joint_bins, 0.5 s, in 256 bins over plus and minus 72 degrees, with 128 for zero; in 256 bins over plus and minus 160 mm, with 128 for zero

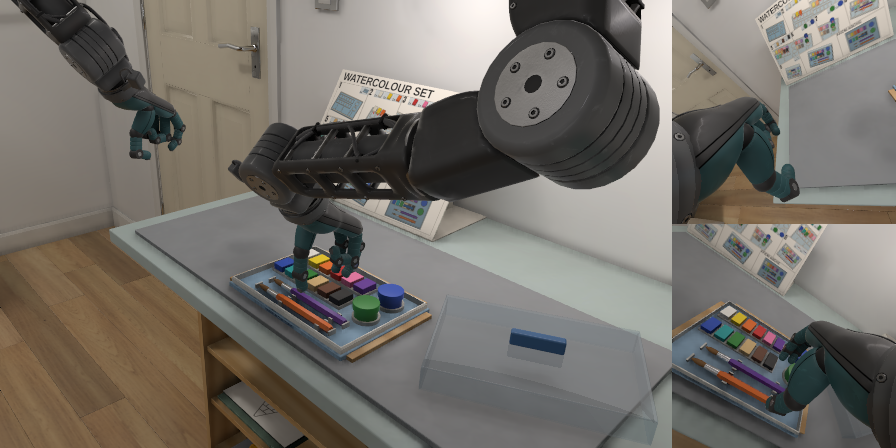R joints -40 10 -56 104 -67 -73 101, 95 -9 92, 2 7 -100, 89 -46 -2, 60, tips 15 8 124, 23 81 125, 6 85 125, -10 40 66. L joints -9 93 -61 128 -29 -34 108, 256 362 175, 0 0 -100, -99 15 0, 31, tips 16 -15 107, 16 -79 108, 6 -43 74, -10 -40 66. Torso joints 556. Base. Camera -618 -257 507, 87 28 -41, 32 -95 3

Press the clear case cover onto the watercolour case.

122 157 137 147 139 140 122 75 128 138 128 128 121 128 128 119 128 128 128 128 128 128 128 128 128 128 128 84 128 128 128 128 128 128 128 128 128 128 128 128 128 128 128 128
